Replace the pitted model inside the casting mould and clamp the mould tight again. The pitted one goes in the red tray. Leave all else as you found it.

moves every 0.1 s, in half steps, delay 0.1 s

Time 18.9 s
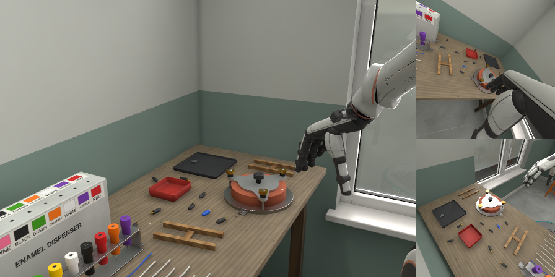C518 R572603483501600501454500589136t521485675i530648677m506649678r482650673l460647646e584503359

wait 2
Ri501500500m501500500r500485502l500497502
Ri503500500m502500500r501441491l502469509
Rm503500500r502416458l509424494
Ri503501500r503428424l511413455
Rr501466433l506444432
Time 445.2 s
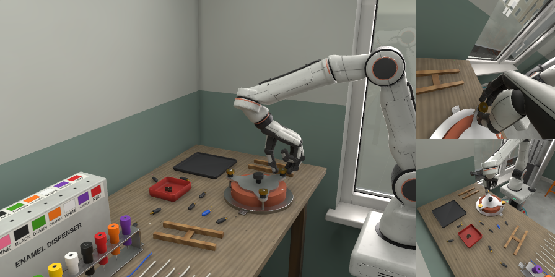C518 R565636574500600500599500514025t521542676i534589678m509589678r486557594l470556585e623539526

R500498500t500500501m500501499
Rt501511497i498493497m500493497r500500498l500500498
Rt502522492i498486495m499486495r500500496l500500496
Rt503532488i497481494m499482493r500500496l501500496
Rr500500496l501501496
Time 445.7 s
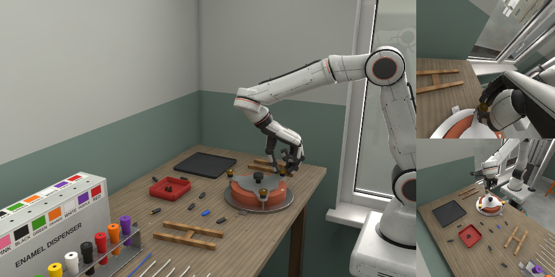C518 R565636574500600500599500514021t521545676i534587678m509587678r486557592l470556583e623539526

Rr500500496l501501496
Rr500500496
R500498500500500500500r500501496l500501497
Rr499501496l500501497
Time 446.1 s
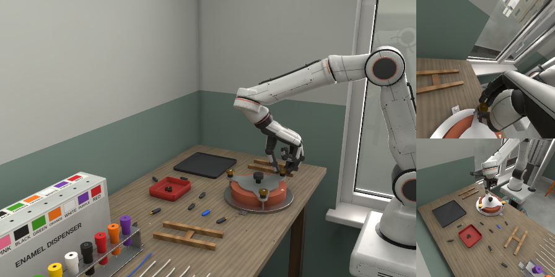C518 R565636574500600500599500514019t521546676i534586678m509587677r486557586l470557578e623539526

R500498500500506500500
R500498500500536500500r499501496l500501497
R500498500501568502500
R500498500501586502500
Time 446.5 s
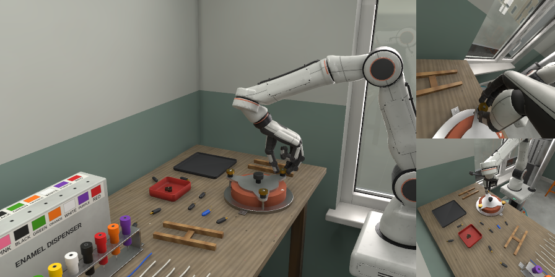C518 R565636575501600500600499497019t519546676i534585678m509588678r486558582l469558574e619541529

R501498497498590501500t508529489m498481492r500502499l500501499
R500498496497588502500
R501498497498588501500t512528490i497487495m499480491r500502499
R500496496499590503500
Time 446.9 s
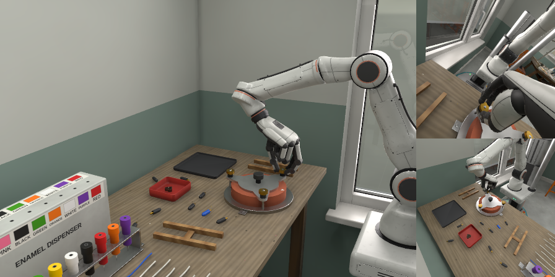C518 R565636575501600501578500437015t512549674i535581677m508589678r486560580l469560573e618544537

R499496494499584503500t518527491i496489496m499478491r500502499
R496496493498556504500t522527491i496491496m498476490
Rt510527490i496492496m498479491
hold
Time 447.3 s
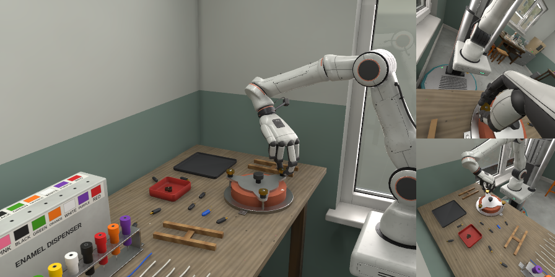C518 R567637576501600500541500409014t518549675i534576676m509592679r486561579l469560573e622543539

R487494489499504503500
R485494490t499517494i499495498m500484494
Rt499505499i500499500m500494499
Rt499498500i500501500m500500501
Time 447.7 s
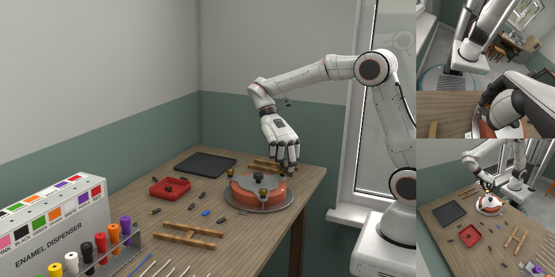C518 R567637576501600500541500409009t526554674i533576675m509592679r486561579l469560573e622543539

Rt498497500i500501500m499501500
Rt498497500i499501499m499501499
Rt498497500i499502499m500501499
Rt498493501i499508500m500503499r500499502l500499502
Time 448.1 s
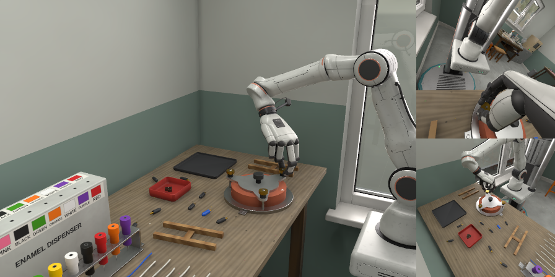C518 R567637576501600501540500408017t525550674i534579676m509596679r486561579l469560573e622543539

Rt498490501i500515501m500503498r500500505l500500504
Rt496490502i499514501m500502499r500499506l500498505
Ri498512501m500498499r500495507l501497508
Rt498497501i499505501m500497500r500497508
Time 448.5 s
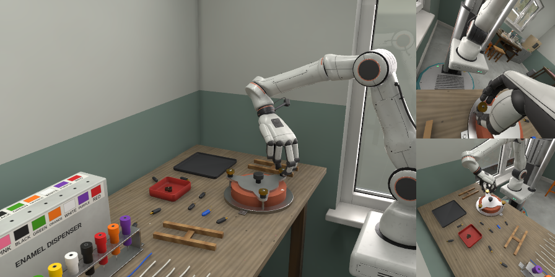C518 R565636575500600500540500408038t522538676i533597677m509598678r486559586l469557578e622543539

Ri500499501l501499503
Ri501496500r500501504l501500502
Rr500500503l501500502
hold
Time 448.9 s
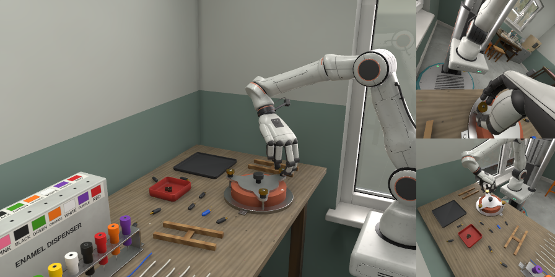C518 R565636575500600500540500408036t521538677i534595678m509595678r486558593l470556583e622543539

hold
R502470499t500494500i500506500m500506500l500499501
R505440497t500488500i500512500m500512500
R515416494t500484500i500516500m500516500
R526408489
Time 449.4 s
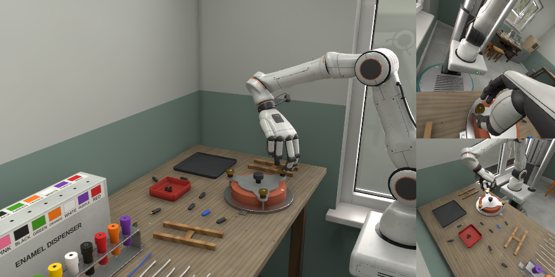C518 R566628574500600500540500408053t521530677i534603678m509604678r486557594l469555585e625541536

R531406486
R535412484
R530430487
R522450490
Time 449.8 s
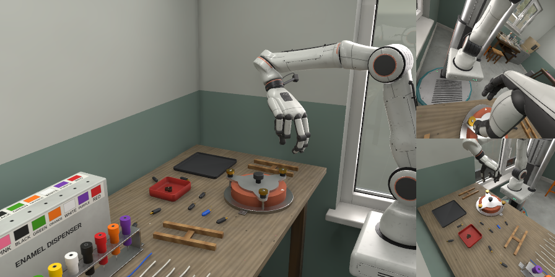C518 R572608572499600500540501408070t521521677i534612678m509612678r486557594l469555585e632538531

R510474494
hold
hold
hold
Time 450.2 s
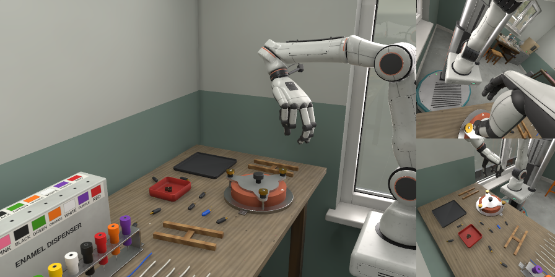C518 R574604571500600500540500408070t521521677i534612678m509612678r486557594l469555585e633537530

hold
hold
hold
hold
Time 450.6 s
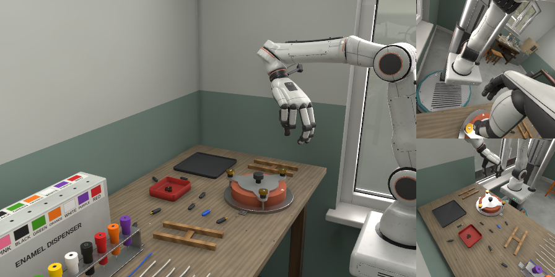C518 R574604571500600500540500408070t521521677i534612678m509612678r486557594l469555585e633537530

hold
hold
hold
hold
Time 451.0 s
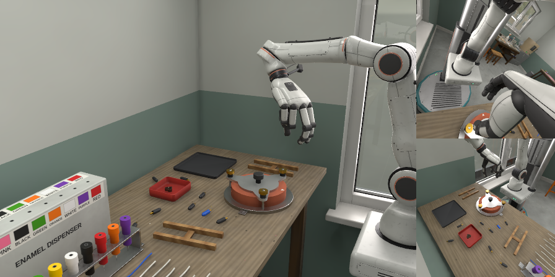C518 R574604571500600500540500408070t521521677i534612678m509612678r486557594l469555585e633537530

done
